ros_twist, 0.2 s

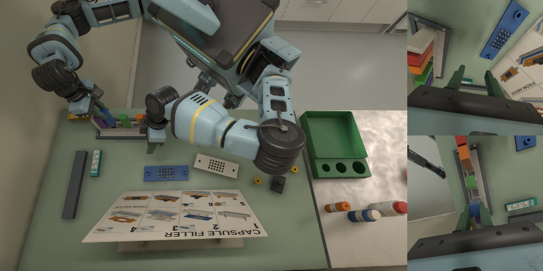R 515 -96 129, -20 19 -96, 72 70 -1, 19. L 481 108 126, 38 -8 -92, 55 82 16, 46. Base. Camera 576 396 799, -33 -24 -91, -68 73 6

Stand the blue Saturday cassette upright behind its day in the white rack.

right_twist: {linear: {x: 0.011, y: 0.001, z: -0.005}, angular: {x: 0.02, y: -0.04, z: 0.04}}
right_gripper: {position: 0.014}
left_twist: {linear: {x: 0.000, y: 0.000, z: 0.000}, angular: {x: 0.00, y: 0.00, z: 0.00}}
left_gripper: {position: 0.046}
cmd_vel: {linear: {x: 0.000, y: 0.000}, angular: {z: 0.00}}
